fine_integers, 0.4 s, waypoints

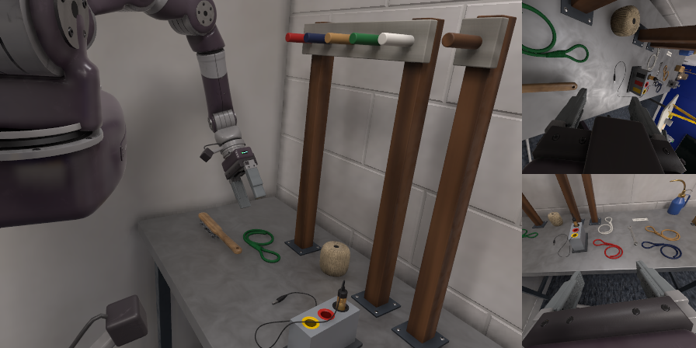R 195 -307 208, 83 14 -54, 23 -97 10, 94. L 455 243 182, 18 -60 -78, 13 -77 62, 78. Base. Camera 130 -563 546, 37 87 -32, 92 -38 5
19500,-30724,20818,-27037,-4006,-14999,9400,45453,24322,18164,24596,2407,1709,7800,0,0,0

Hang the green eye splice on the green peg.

19506,-30737,20808,-27037,-4008,-15009,9400,47114,27199,16552,25472,-2374,3079,7400,-3,-3,3
